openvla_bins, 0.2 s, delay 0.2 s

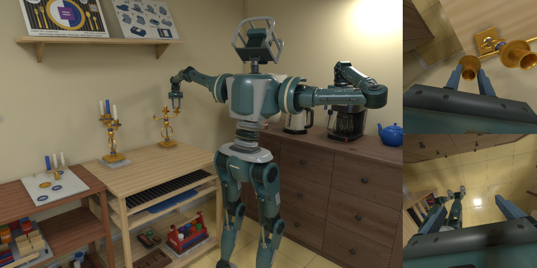R 708 -131 1408, 1 96 29, 71 19 -68, 110. L -195 -208 2122, 3 96 29, -100 4 -6, 36. Base. Camera 696, -2 -96 -28

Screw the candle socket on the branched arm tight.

128 128 128 128 128 128 255 128 128 128 130 207 153 39 128 128 128
